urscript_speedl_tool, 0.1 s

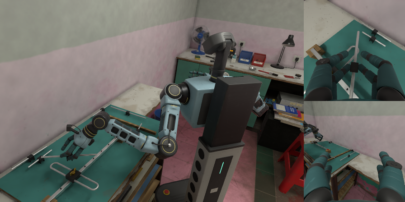R 335 525 1358, -99 7 -14, -15 -12 98, 112, tips 19 -66 131, 19 66 131, -19 66 131, -19 -66 131. L -317 672 712, -66 72 -18, -27 0 96, 27, tips 19 22 131, 19 -21 131, -19 -15 131, -19 16 131. Base. Camera 804, 4 47 88, 100 -9 0

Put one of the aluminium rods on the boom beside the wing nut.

speedl(in_tool([0.000, 0.000, 0.000, 0.00, 0.00, 0.00]), a=5) # right
rq_move(0) # right
set_thumb([0.000, 0.000, 0.000]) # right
set_index([0.000, 0.000, 0.000]) # right
set_middle([0.000, 0.000, 0.000]) # right
set_ring([0.000, 0.000, 0.000]) # right
speedl(in_tool([-0.106, -0.005, -0.070, -0.72, 0.03, 0.74]), a=5) # left
rq_move(193) # left
set_thumb([0.000, 0.000, 0.000]) # left
set_index([0.000, 0.000, 0.000]) # left
set_middle([0.000, 0.000, 0.000]) # left
set_ring([0.000, 0.000, 0.000]) # left
set_base([0.000, 0.000, 0.00])
